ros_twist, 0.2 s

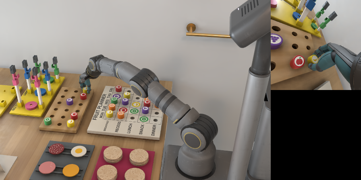R 585 -384 38, 0 0 -100, 72 -70 0, 27, tips 13 21 104, 20 59 106, 5 60 105. Base. Camera 119 970 984, 14 -82 -56, -99 -16 -1

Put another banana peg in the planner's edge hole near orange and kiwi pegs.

twist: {linear: {x: 0.000, y: 0.000, z: 0.000}, angular: {x: 0.00, y: 0.00, z: 0.00}}
gripper: {position: 0.024}
thumb: {thumb_x: 0.000, thumb_y: -0.018, thumb_z: 0.001}
index: {index_x: 0.001, index_y: 0.007, index_z: 0.001}
middle: {middle_x: 0.000, middle_y: -0.017, middle_z: 0.005}
cmd_vel: {linear: {x: 0.000, y: 0.000}, angular: {z: 0.00}}
